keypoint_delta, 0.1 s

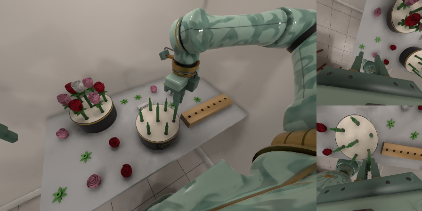R 69 300 280, -1 100 0, 63 0 78, 11. L -337 235 101, -4 100 5, 81 0 59, 34. Base. Camera 509, 0 76 65, 100 0 0

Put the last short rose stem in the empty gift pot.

R501532500502501504497501497 L500500500 B500500500
